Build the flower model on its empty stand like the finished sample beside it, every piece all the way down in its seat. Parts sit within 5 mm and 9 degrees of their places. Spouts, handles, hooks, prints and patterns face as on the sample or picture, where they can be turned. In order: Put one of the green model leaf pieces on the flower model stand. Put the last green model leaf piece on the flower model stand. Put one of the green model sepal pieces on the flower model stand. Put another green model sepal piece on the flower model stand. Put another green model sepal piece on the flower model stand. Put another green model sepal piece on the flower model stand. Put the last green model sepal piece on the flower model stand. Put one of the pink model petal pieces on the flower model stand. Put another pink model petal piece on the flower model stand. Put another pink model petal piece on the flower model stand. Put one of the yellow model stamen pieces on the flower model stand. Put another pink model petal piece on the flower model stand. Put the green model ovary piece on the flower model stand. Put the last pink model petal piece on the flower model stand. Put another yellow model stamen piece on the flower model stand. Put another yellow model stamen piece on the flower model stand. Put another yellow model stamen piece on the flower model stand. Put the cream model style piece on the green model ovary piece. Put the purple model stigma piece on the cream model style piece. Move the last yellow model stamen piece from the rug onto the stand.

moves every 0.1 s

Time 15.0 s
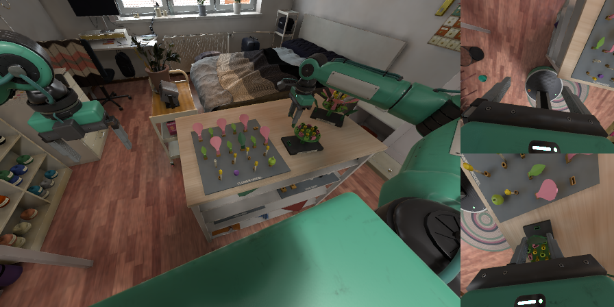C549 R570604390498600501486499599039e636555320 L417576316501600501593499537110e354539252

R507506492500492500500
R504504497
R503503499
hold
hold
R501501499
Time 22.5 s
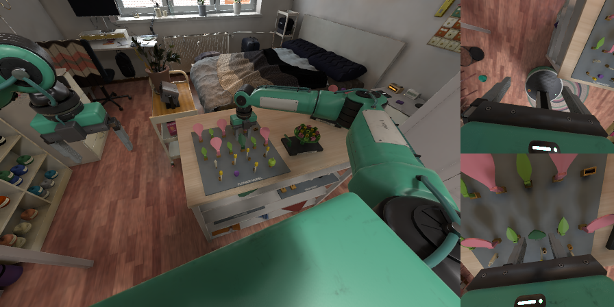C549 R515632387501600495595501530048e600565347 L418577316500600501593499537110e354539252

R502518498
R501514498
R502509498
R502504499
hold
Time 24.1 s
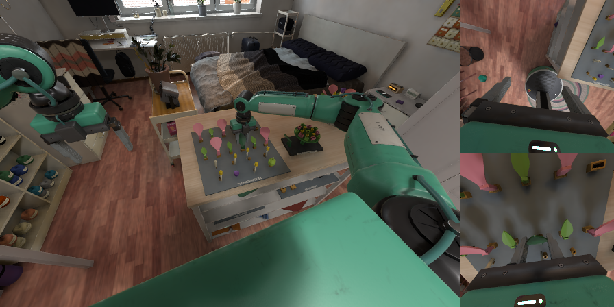C549 R515637387501600495596500529039e599568347 L418577316501600501593499537110e354539252

R502496500
R502489500
R503482500500501500500
R509472500500504500500
R517464501500507501500
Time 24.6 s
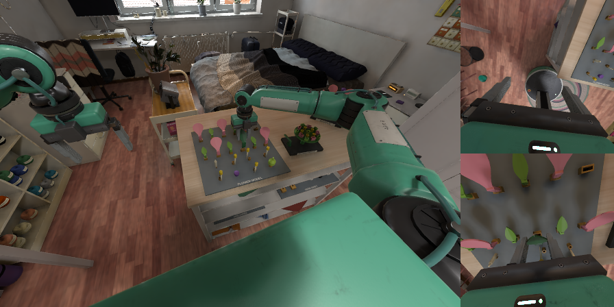C549 R517629387501600495596500527039e602565346 L418577316501600501593499537110e354539252

R531458503500513501500e515482494
R544458504500519500500e523481489
R556461505500525500500e529483484
R562467505500528500500
R565476507501529500500
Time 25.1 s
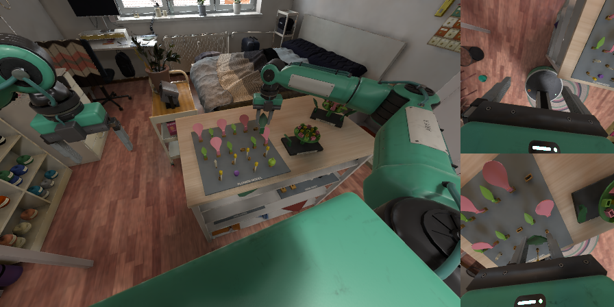C549 R540607390498600496599501490039e620556336 L418577316501600501593499537110e354539252

R566487507501529499500
R567496506501529499500
R566500506501529499500
R566501507501529499500e519498481
R566501507500529499500e515498483
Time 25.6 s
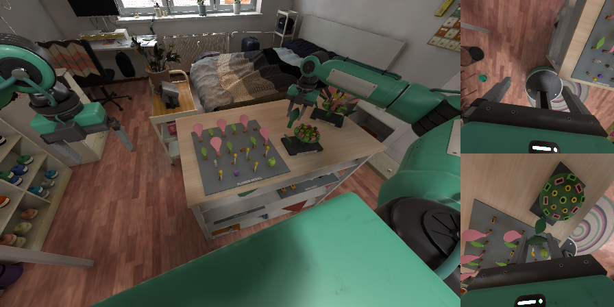C549 R575604394497600498580501440039e636556320 L417577316501600501593499537110e354539252

R566501506500529499500e512499485
R565502506501529499500e510501487
R563502506501528499500e507500490
R559503505501526499500e504500494
R549505504500521498500e501500498
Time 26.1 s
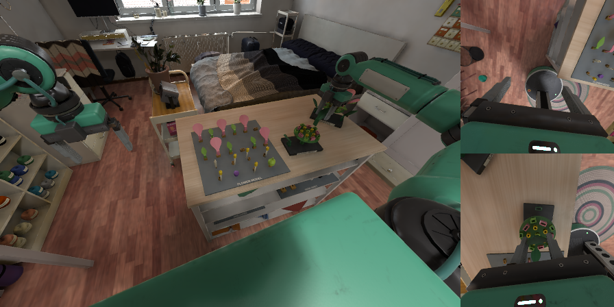C549 R608604398498600500539501408039e644556309 L417577316501600501593499537110e354539252

R540507503500517498500
R527507502500512499500
R517507501500507500500
R510505500500504500500
R505504500
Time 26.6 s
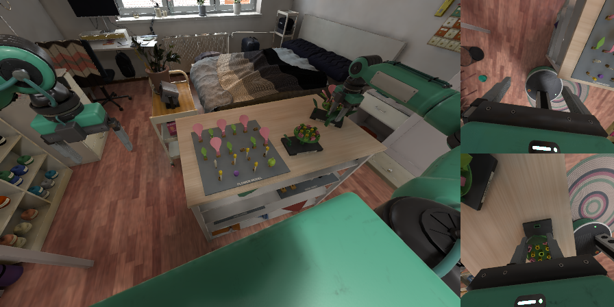C549 R621607399499600500519500402039e646556307 L417577316501600501593499537110e354539252

hold
hold
hold
hold
R501506499
R501512499
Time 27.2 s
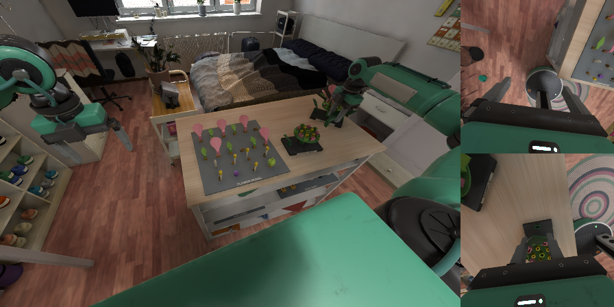C549 R621609399499600500519500402039e646556307 L417577316501600501593499537110e354539252

R500521499
R500529499
R499534500
R499535500
R499530499
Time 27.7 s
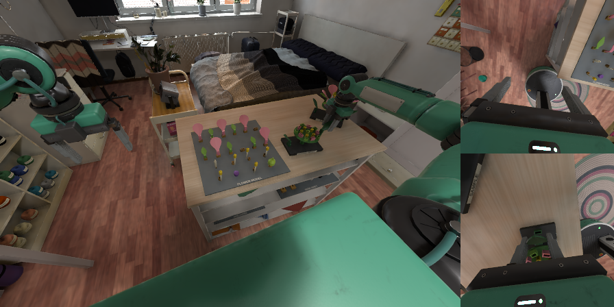C549 R620624399499600499519500402039e645558308 L417577316501600501593499537110e354539252

R500523499501499500500
R501514499
R501507499
R501503499
hold
hold
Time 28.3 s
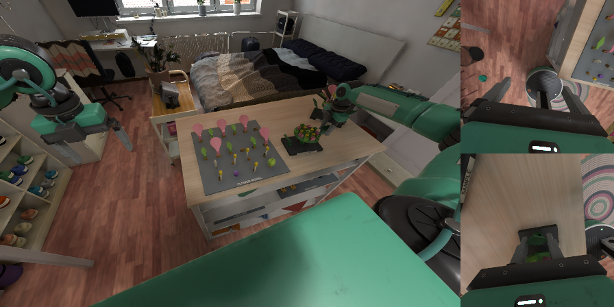C549 R620629399499600500519500402039e645559308 L417577316501600501593499537110e354539252

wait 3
R502502500500501500500
R502503500
R501504500
R501504499
R501505499
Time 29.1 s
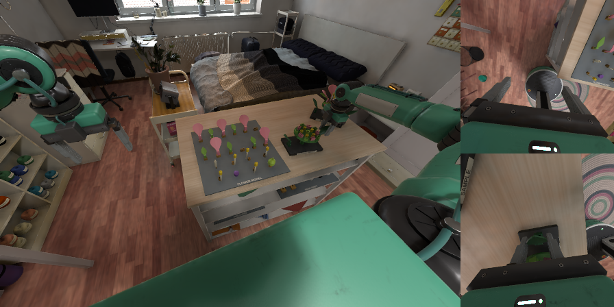C549 R620630399499600500519500402039e644560308 L417577316501600501593499537110e354539252

R502506499
R501509500
R501512499
R502514499
R502513499
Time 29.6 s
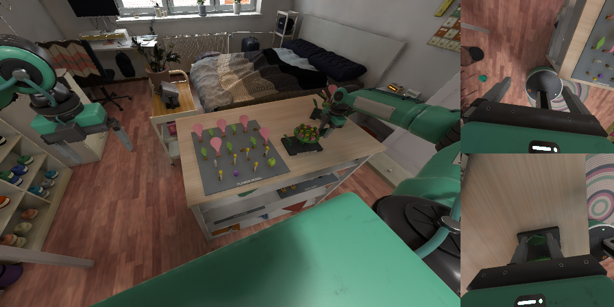C549 R620634399499600500518500402039e644560309 L417577316501600501593499537110e354539252

R501509499
R500509499
hold
hold
R500506499
R500503499499500500510
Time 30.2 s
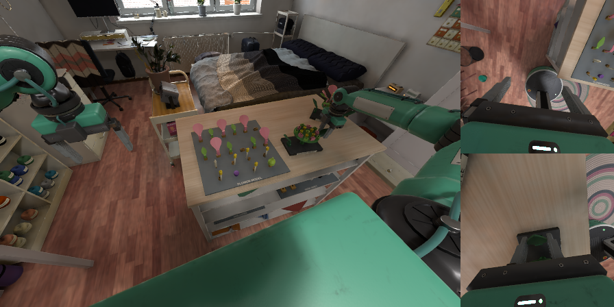C549 R621634400499600500518500402039e644560310 L417577316501600501593499537110e354539252

R500503499499500500509
hold
hold
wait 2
R501501500
hold
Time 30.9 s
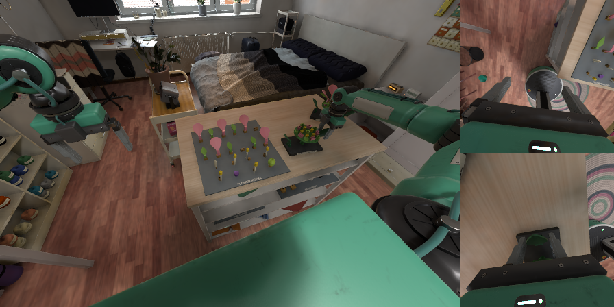C549 R620634399499600499518499402048e644561310 L417577316501600501593499537110e354539252

hold
R501498499
R501495499
R501486499
R500477499500499501474
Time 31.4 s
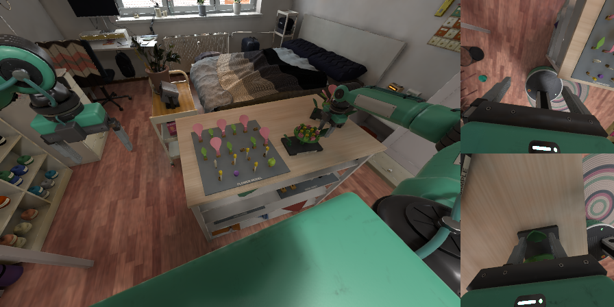C549 R620630399499600499519500402048e644560309 L417577316501600501593499537110e354539252

R494471499501496501500
R486471497500491500500e496493507 Le499504499
R472476495500484500500
R459483494500477501500
R448493492499471501500
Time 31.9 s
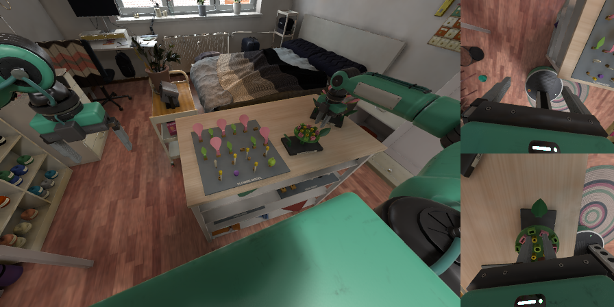C549 R605616397499600500546501411022e644557309 L417577316501600501593499537110e354539252

R441498490499467501500
R437501490499465502500
R437502490499465502500
R437504490499465501500e474500533
R437508489499465501500
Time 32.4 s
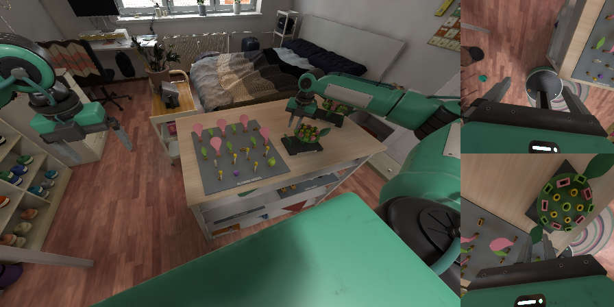C549 R571617392499600498590500457022e637558320 L417576316500600501593499537110e354539252

R438514490499465501500
R440521490499465501500
R443526490499467501500
R450528491499472501500e460508532
R460527493499478501500e463509527
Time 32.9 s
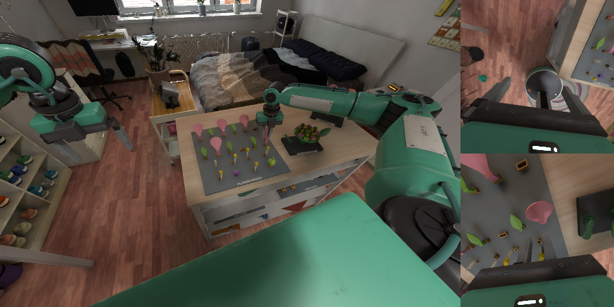C549 R541629387500600496599501514022e621562334 L418577316500600501593499537110e354539252

R470524495500482500500e467511522
R482520496500488500500e476510515
R490515497500494501500e482506511
R497510498500498501500
R500506499500499500500
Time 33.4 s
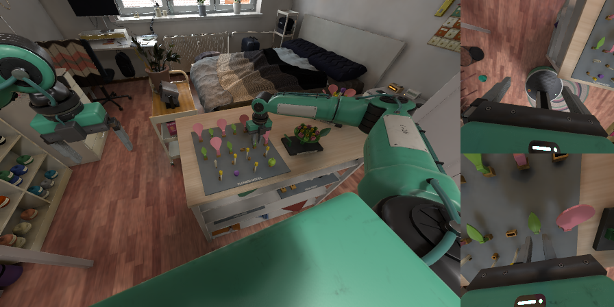C549 R533637385500600495595501530022e614565339 L418577316500600501593499537110e354539252

R501503500
hold
hold
R502501499
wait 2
R501504499
R502508499500500501500
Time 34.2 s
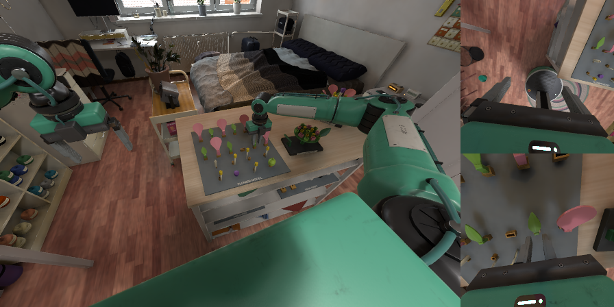C549 R533638385501600495595501530022e613566340 L418577316501600501593499537110e354539252

R502511499
R502512499
R501510498
R501507498
hold
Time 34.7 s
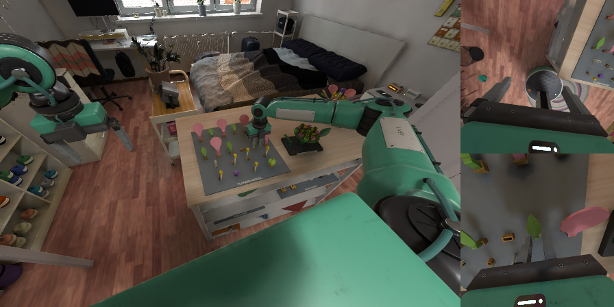C549 R533643385500600495595501530022e613568339 L418577316501600501593499537110e354539252

hold
R502500500500500500494
hold
R501501499
R501501499500500500494
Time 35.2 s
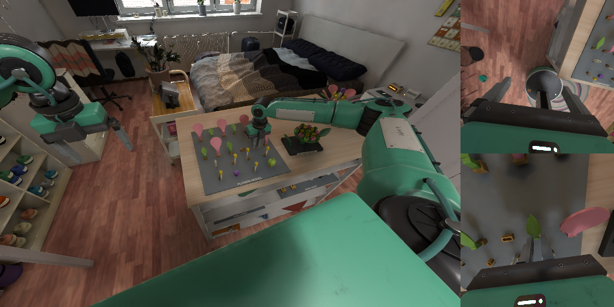C549 R533643385500600495595501530011e613568339 L418577316501600501593499537110e354539252

hold
R501501499500500500497
hold
R501501499500500500497
R502501500500500500497
R502501500500500500497
R501501499500500501497
hold
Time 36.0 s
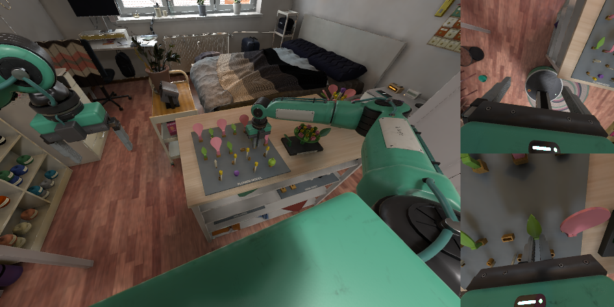C549 R533643385500600495595502530010e613568339 L418577316501600501593499537110e354539252

R502501499500500500497
hold
R501499499
R501497500
R502490500
R503482500
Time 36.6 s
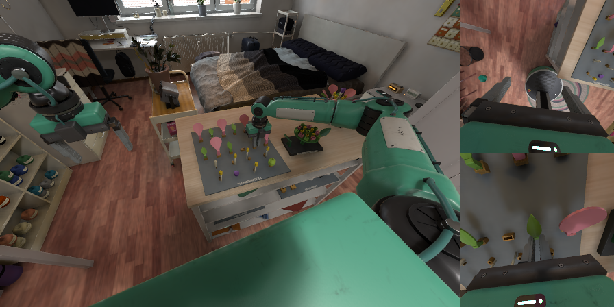C549 R533641385500600495595501530010e613567339 L418577316501600501593499537110e354539252

R509472502
R517464505501501500500
R530459509501502501500e511483494
R542458513501502501500e514482491
R553463517501503500500
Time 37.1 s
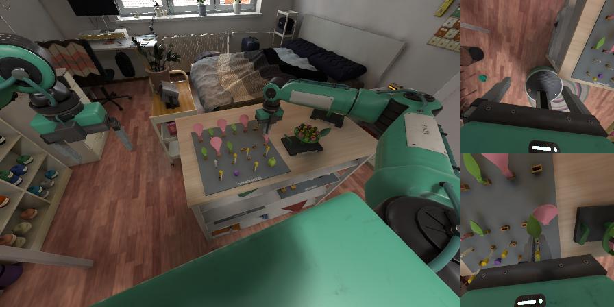C549 R545622389499600496596502528010e622560334 L418577316501600501593499537110e354539252

R559471518501503500500
R562483519501503501500
R563491520502504501500
R560500518502504500500
R555504516501503500500
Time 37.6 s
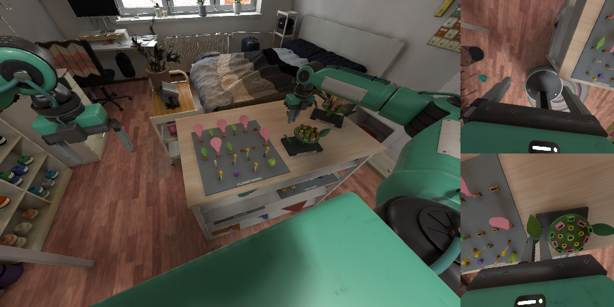C549 R576613400498600499598502522010e634558323 L417578316501600501593499537110e354539252

R547508514501502500500
R538510512501502500500e499499502
R526510508
R517508504
R509507502
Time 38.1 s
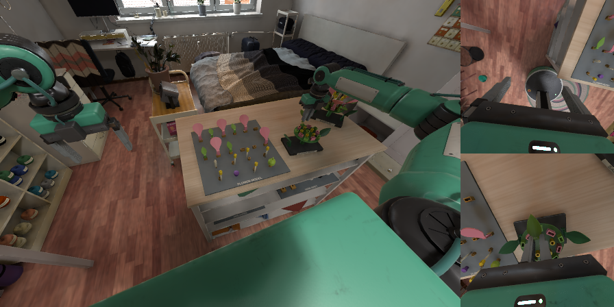C549 R593616405497600500598502519010e637558319 L417577316501600501593499537110e354539252

R504506500501500500500
hold
R502502499
hold
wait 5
R501502499500500499500
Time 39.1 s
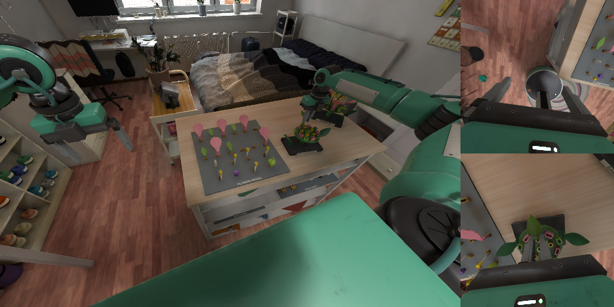C549 R594618406498600501598502519010e637558319 L417577316501600501593499537110e354539252

R501503498
R501503498
R502504498
R502505499
R501506500
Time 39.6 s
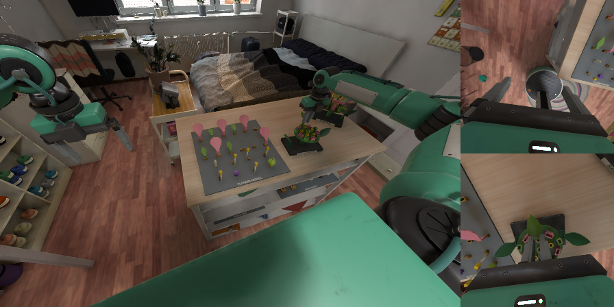C549 R594619405499600501598501519010e637558319 L417577316501600501593499537110e354539252

R501508500
R501511499
R501513499
R501514499
R501510499
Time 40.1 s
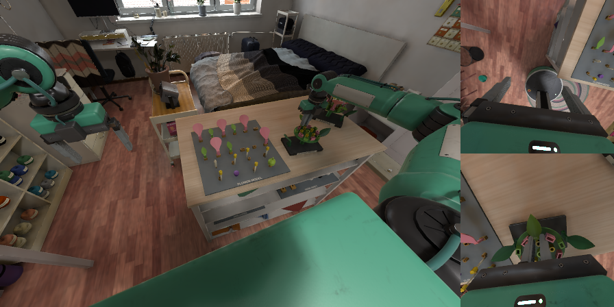C549 R594623406499600501598501519010e637559320 L417577316501600501593499537110e354539252

R502509499499500500500
hold
hold
R502505499
R502503499499500500512
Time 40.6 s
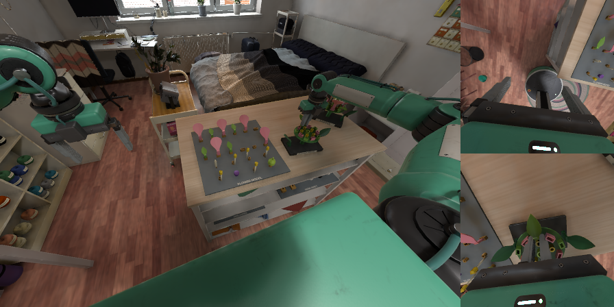C549 R594623406499600501598501519010e637559320 L417577316501600501593499537110e354539252

R501502499
R501501499
hold
hold
hold
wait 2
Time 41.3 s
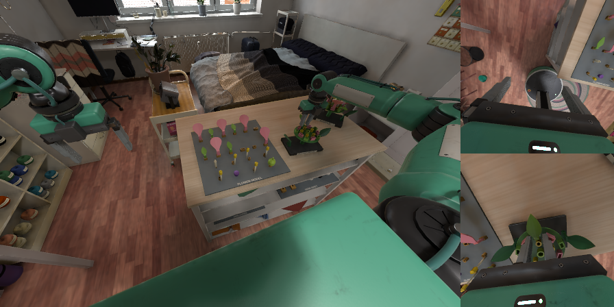C549 R594623405499600500598501519022e637559319 L417577316501600501593499537110e354539252

R501499499
R501496499
R500489499
R498482500
R489478501
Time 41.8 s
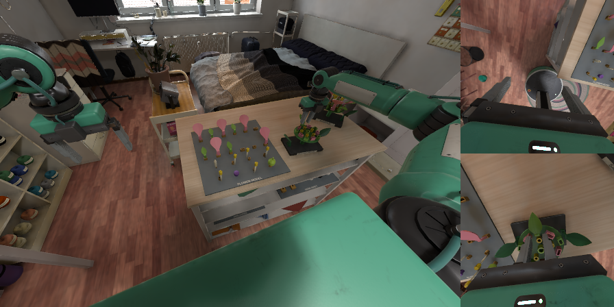C549 R594618405499600501598501519022e637558319 L417577316501600501593499537110e354539252

R477478501500499500500
R461483503499498500500e477494526
R449489504499498500500e469495532
R440496504499498500500e463498535
R436502504499498500500e457500538
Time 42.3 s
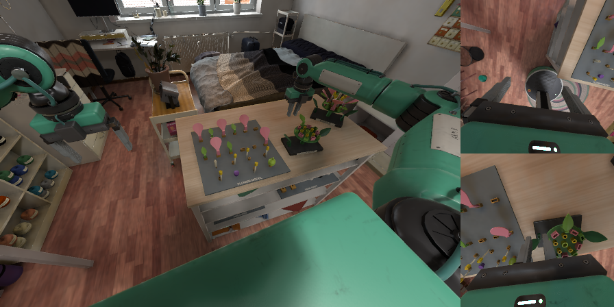C549 R571610407499600499598501522022e627556329 L417577316501600501593499537110e354539252

R435509504499497500500e453502537
R435516505499497500500
R435525505499497500500
R434532504
R437535503500498500500e439515528
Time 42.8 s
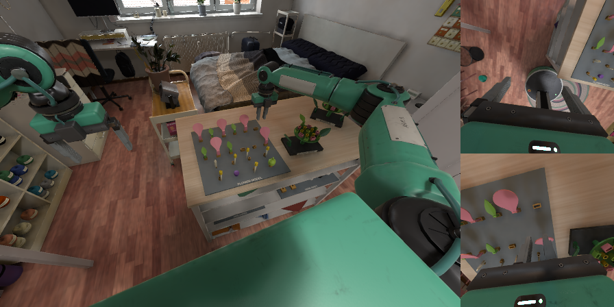C549 R535619410500600497596501526022e604560345 L417577316500600501593499537110e354539252

R441534504500497500500e439514523
R450530503e442514519
R460527502500498500500
R473520501
R483516500
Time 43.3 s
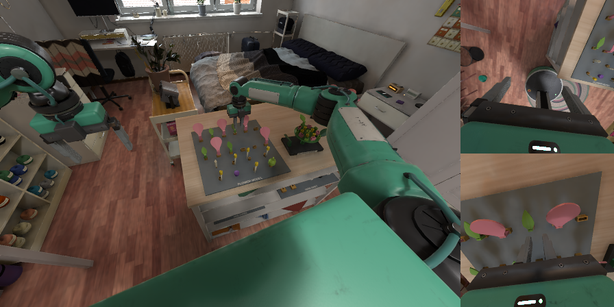C549 R510634411501600496595501530022e583567352 L418577316501600501593499537110e354539252

R492510500
R498506500
hold
R501501499
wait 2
R502501499
hold
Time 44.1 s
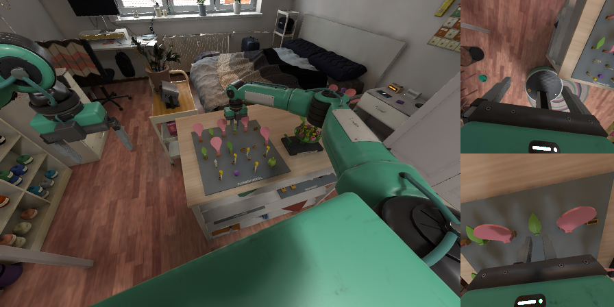C549 R507637412500600496595501530022e580568353 L418577316501600501593499537110e354539252

hold
hold
R502504498499500500500
R502508498
R502511498
R502512498
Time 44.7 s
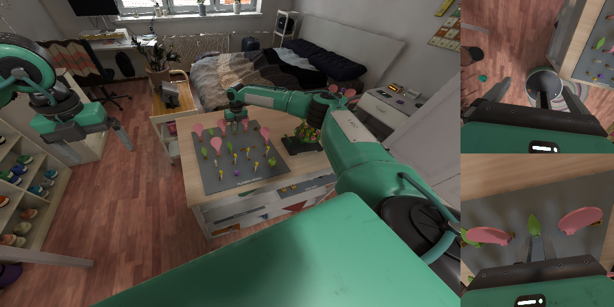C549 R508641411501600495595501530022e580570353 L418577316501600501593499537110e354539252

R502509498
R501506499
hold
hold
R502500499500500501494
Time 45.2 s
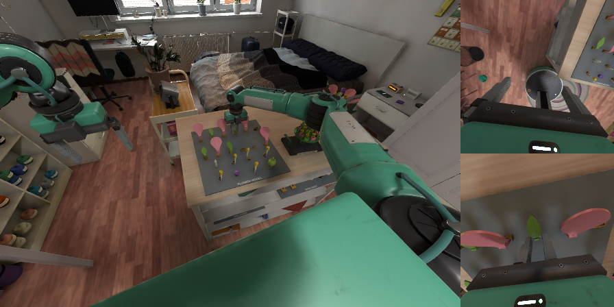C549 R508643411500600495595501530022e579571352 L418577316501600501593499537110e354539252

hold
R502501499500500500494
hold
R501501499500500500496
hold
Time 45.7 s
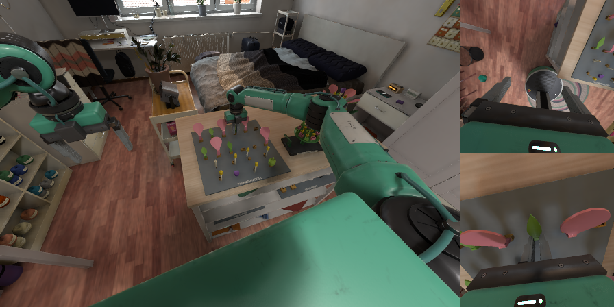C549 R508643411500600495595501530011e579571352 L418577316501600501593499537110e354539252

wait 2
R502499499
R502497499
R502489499
R503481499500499500500
R509471498500496500500e497486502
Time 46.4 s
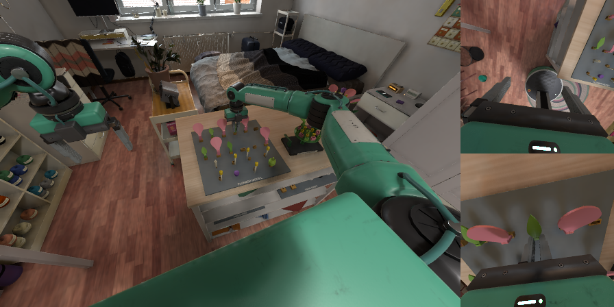C549 R508638411500600495595501530011e581569352 L418577316501600501593499537110e354539252

R517464496500493500500e505480501
R531459493500488500500
R544458491501483501500
R556462489501478501500
R562470487500475500500
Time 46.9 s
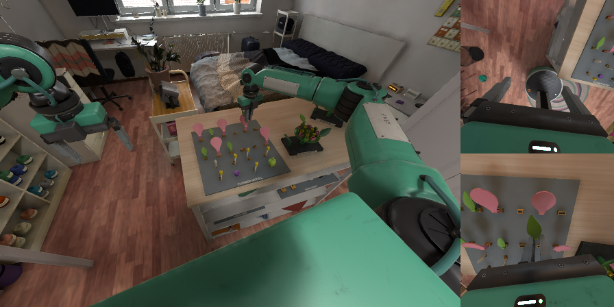C549 R526617408500600498584501554011e600559347 L418577316501600501593499537110e354539252

R565482486500473500500e541490480
R565491486501473501500
R565497486500473501500
R565500486500473501500
R562504487500474501500
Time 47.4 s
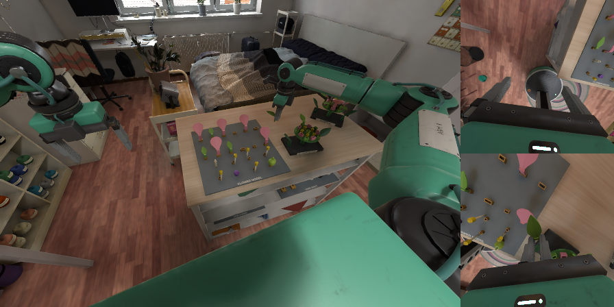C549 R560611401500600500548500588011e626556331 L418576316501600501593499537110e354539252

R558505488501476501500
R549508489500480501500e519498481
R539510491500484500500
R527510494500489500500
R518510496500493500500
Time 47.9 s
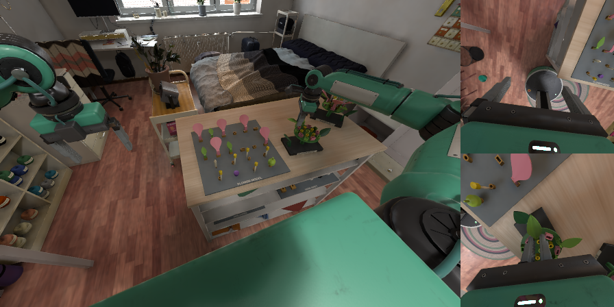C549 R583615396499600501516500599011e638557317 L417577316501600501593499537110e354539252

R509507498
R505505499500499500500
R502503499
hold
hold
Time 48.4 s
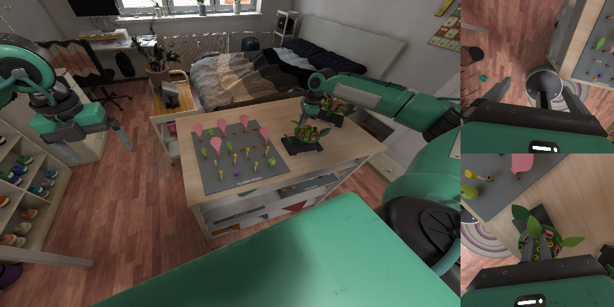C549 R585617396499600500513500599011e639557316 L417577316501600501593499537110e354539252

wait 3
R502502499
R502503499500499500500
R502504499
R502504499
R502505499
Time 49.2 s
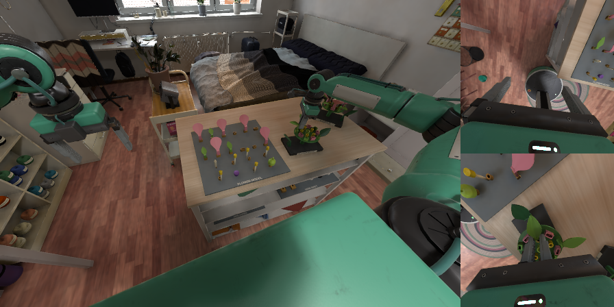C549 R585618396499600500512500599011e639557316 L417577316501600501593499537110e354539252

R501506500
R501509500
R502512499
R502513499
R502513499
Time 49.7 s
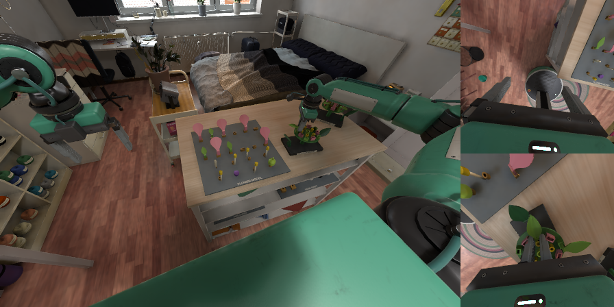C549 R585623396499600501512500599011e639558316 L417577316501600501593499537110e354539252

R502510499
R502509499500500500500
hold
hold
R502505499
R502503499500500500512
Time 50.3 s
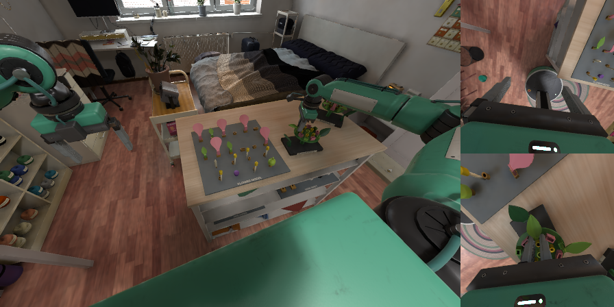C549 R585623396498600501512499599010e639559317 L417577316501600501593499537110e354539252

R502502499
hold
hold
hold
hold
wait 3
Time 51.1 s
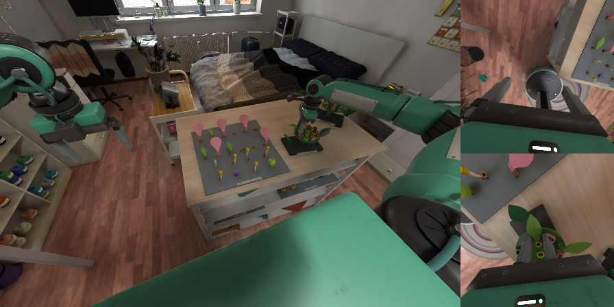C549 R585623396498600501512499599022e639559316 L417577316501600501593499537110e354539252

R501499499
R501496499
R500489499500501500500
R497482499
R489478497500505500500
